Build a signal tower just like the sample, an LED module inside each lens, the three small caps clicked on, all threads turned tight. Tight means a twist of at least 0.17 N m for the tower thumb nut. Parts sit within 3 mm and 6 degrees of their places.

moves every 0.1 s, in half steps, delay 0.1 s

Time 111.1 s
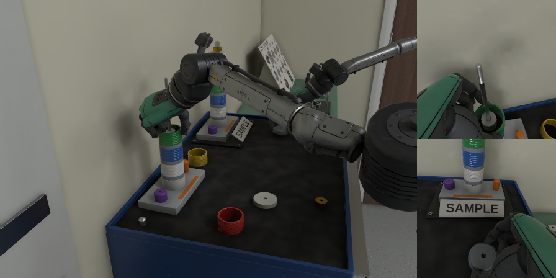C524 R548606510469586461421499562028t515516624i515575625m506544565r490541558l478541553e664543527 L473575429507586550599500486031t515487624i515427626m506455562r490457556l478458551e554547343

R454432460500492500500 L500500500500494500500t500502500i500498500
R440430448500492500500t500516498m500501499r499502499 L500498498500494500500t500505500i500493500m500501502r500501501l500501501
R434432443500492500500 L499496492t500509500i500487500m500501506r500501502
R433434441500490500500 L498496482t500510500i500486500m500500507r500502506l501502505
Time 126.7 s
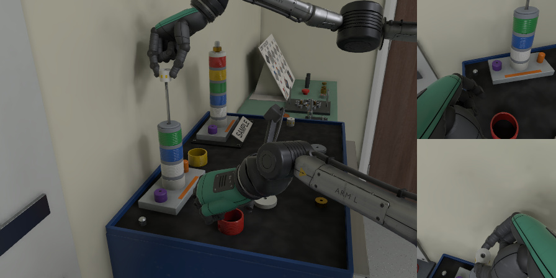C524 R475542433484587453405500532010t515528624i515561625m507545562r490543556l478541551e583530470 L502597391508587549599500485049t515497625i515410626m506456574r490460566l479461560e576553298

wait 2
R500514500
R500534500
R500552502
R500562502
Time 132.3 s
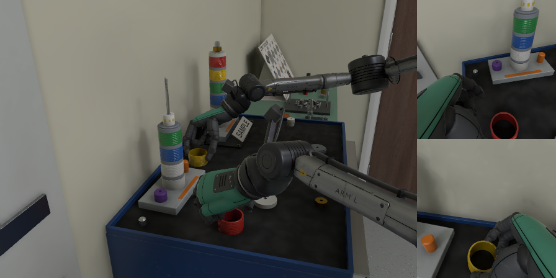C524 R487607468476587456412500547030t515514625i515575626m506544574r490540566l479539559e604566498 L502597391508587549599500485049t515497625i515410626m506456574r490460566l479461560e576554297

Rt501515498i501486497m500500497r500500497
Rm500500497r500500497l501500497
Rt501516497i501485497m500500497r500500497
Rm500500497r500500497l501501498
Rm500500497r500500497l500500498
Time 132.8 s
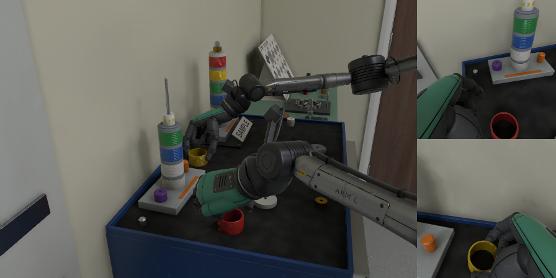C524 R487607468476587456412500547028t515516624i515574625m506544570r490540562l479539556e604566498 L502597391508587549599500485049t515497625i515410626m506456574r490460566l479461560e576554297

hold
R500490500t501515498m501500497r500501497l500500498
R500476500
R500456498m500500497r500501498l500501498
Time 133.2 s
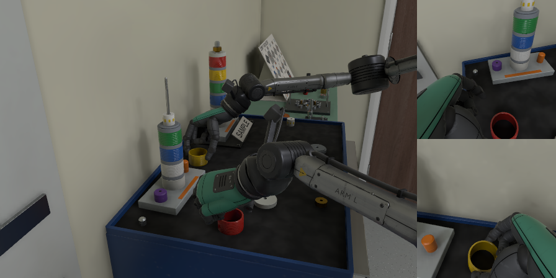C524 R487606468476587456412500547028t515516624i515574625m506544567r490540559l479539554e604565498 L502597391508587549599500485049t515497625i515410626m506456574r490460566l479461560e576554297

R497438494
R494422487500496500500m500501498r500501498
R493412479500494500500m500501498l500501499
R492406473500494500500
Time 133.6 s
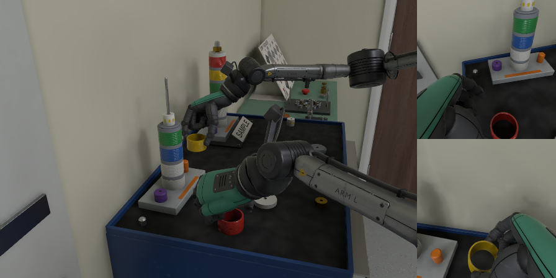C524 R486593467476587456411500547028t515516624i515574625m506544564r490541557l478540552e602561499 L502597391508587549599500485049t515497625i515410626m506456574r490460566l479461560e576554297

R490406471500492500500r499501499l500501499
R488406471500492500500
R490406471500494500500
R490406469500494500500e470458472
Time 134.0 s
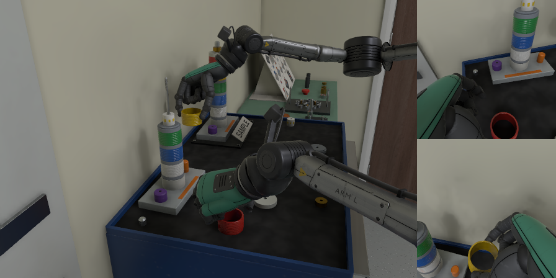C524 R484573461479587455409500542029t515516624i515574625m506545563r490542556l478542551e597552497 L502597391508587549599500485049t515497625i515410626m506456574r490460566l479461560e576554297

R488408469500492500500
R487408465500492500500
R487408465500494500500
R489416463500494500500
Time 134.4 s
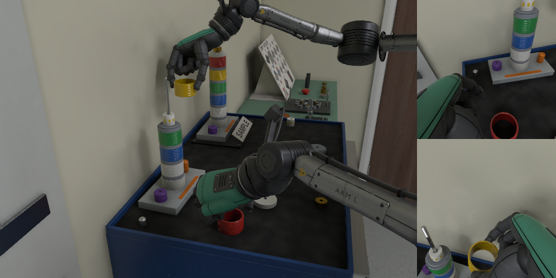C524 R482553454481586453407500537029t515516624i515574625m506545563r489543556l478542551e591542490 L502597391508587549599500485049t515497625i515410626m506456574r490460566l479461560e576554298

R489426463500494500500
R487448463
R487474463502498502500
R491494475
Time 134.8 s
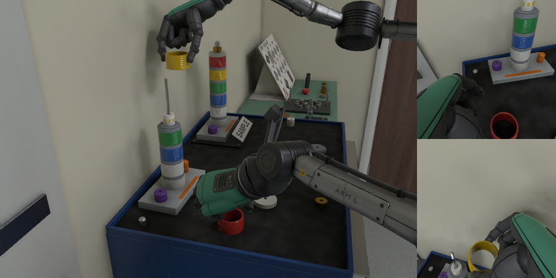C524 R479537446484586453406500533029t515516624i515574625m506545563r489543556l478542551e586530481 L502597391508587549599500485049t515497625i515410626m506456574r490460566l479461560e576554298

R497498490
R500500500498500500500
hold
hold
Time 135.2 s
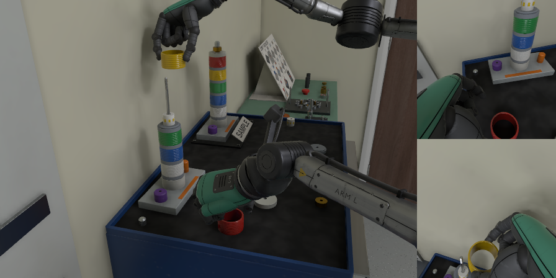C524 R478536442483587453405499532029t515516624i515574625m506545563r489543556l478542551e585529478 L502597391508587549599500485049t515497625i515410626m506456574r490460566l479461560e576554297

R496502482
R488506455
R485516448
R488532459
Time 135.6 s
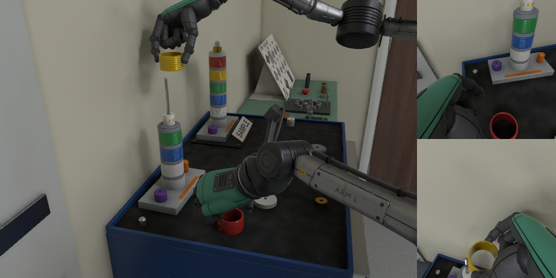C524 R477537438483586452405500532029t515516624i515574625m506545563r489543556l478542551e584528474 L502597391508587549599500485049t515497625i515410626m506456574r490460566l479461560e576554298

R493552477
R499568494
R501576504t500515498r500501500
R501578504
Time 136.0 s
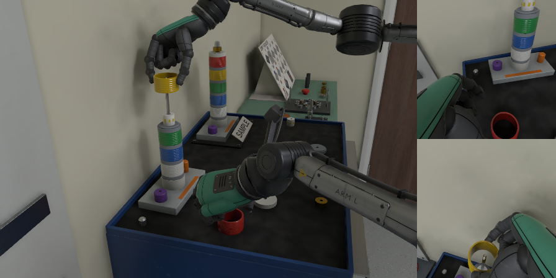C524 R475548432483587453405500532029t515516624i515574625m506545563r489543556l478542551e584533473 L502597390508587549599500485049t515497625i515410626m506456574r490460566l479461560e576554297

R500568500e505546507
R502550498
R502534498
R502520500
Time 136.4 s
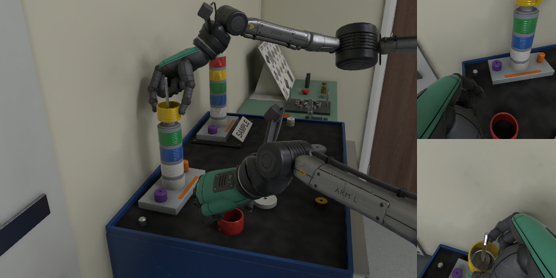C524 R475562433483586453405500532029t514516624i515574625m506545563r490543556l478542551e585543475 L502597391508587549599500485049t515497625i515410626m506456574r490460566l479461560e576553298

R500510502
hold
hold
hold
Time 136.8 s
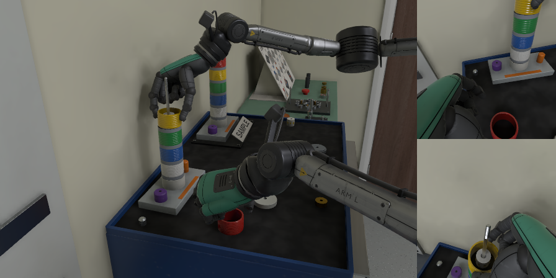C524 R475565433483586453405499532029t514516624i515574625m506545563r490543556l478542551e585544475 L502597391508587549599500485049t515497625i515410626m506456574r490460566l479461560e576553298

Ri502486498
R502500500500496500500t500507499i501493499
R500500500500494500500t499500500i499500500
R500500500500494500500t500499500i500501500
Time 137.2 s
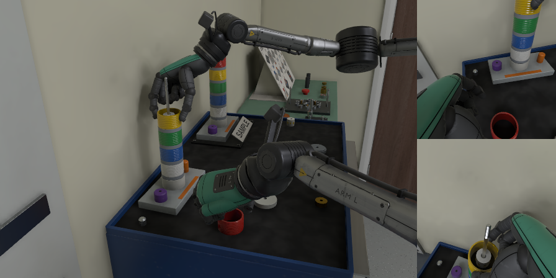C524 R475565433484586452405500531029t514516624i515575625m506545563r490543556l478542551e585544475 L502597391508587549599500485049t515497625i515410626m506456574r490460566l479461560e576553298

R500500500500496500500t500498500i500501500
R500500502500496500500t500498500i500501500
R500498502500494500500t500496500i500503500
R503494508t500492500i500509500m500499505r500500503l500499501
